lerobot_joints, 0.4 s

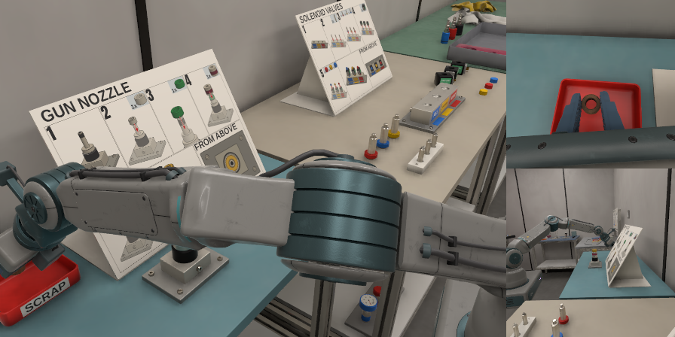R joints -54 60 -59 73 57 32 172, 775 261 62, 67 0 -75, 0 -100 -1, 25. Torso joints 432. Camera 206 574 547, 39 -77 -51, -89 -45 0
{"j1.pos": -54.5, "j2.pos": 59.9, "j3.pos": -58.9, "j4.pos": 73.5, "j5.pos": 56.8, "j6.pos": 31.9, "j7.pos": 171.9, "grip.pos": 22, "t1.pos": 432.0}

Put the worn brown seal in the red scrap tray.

{"j1.pos": -54.2, "j2.pos": 60.1, "j3.pos": -58.3, "j4.pos": 73.8, "j5.pos": 57.1, "j6.pos": 31.3, "j7.pos": 171.3, "grip.pos": 0, "t1.pos": 432.0}
